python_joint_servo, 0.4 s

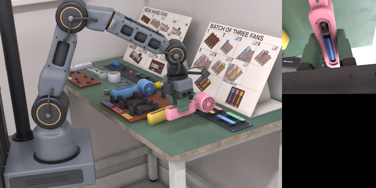R joints 6 12 108 2 56 -28, 482 -43 103, 7 2 -100, 35 -94 1, 26. Torso joints 366. Base. Camera 157 -1458 688, 13 93 -35, 99 -16 -6
arm.servo_j([0.113, 0.217, 1.880, 0.030, 0.982, -0.483])
arm.gripper.move(0.026)
torso.move(0.366)
base.move(0.000, 0.000, 0.000)

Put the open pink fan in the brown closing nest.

arm.servo_j([-0.103, 0.101, 1.975, 0.015, 1.017, -0.268])
arm.gripper.move(0.000)
